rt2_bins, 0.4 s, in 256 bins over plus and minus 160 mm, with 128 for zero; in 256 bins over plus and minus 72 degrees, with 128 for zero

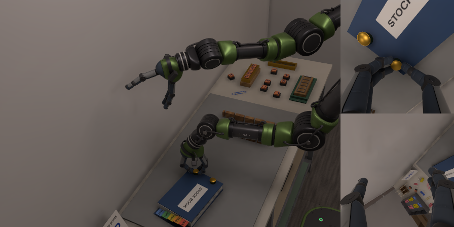R 717 422 481, 56 40 -73, -54 -49 -69, 126, tips 0 -75 145, 12 74 147, -12 74 146. L 622 328 65, -4 -2 -100, 90 44 -4, 14, tips 0 16 144, 12 -16 146, -12 -14 145. Base. Camera 97 1275 1243, 42 -65 -63, -88 -47 -10

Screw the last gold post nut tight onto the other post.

0 128 128 128 128 128 128 0 128 128 128 128 128 128 128 128 128 130 129 129 129 127 144 224 128 144 134 128 111 134 128 114 134 128 128 128
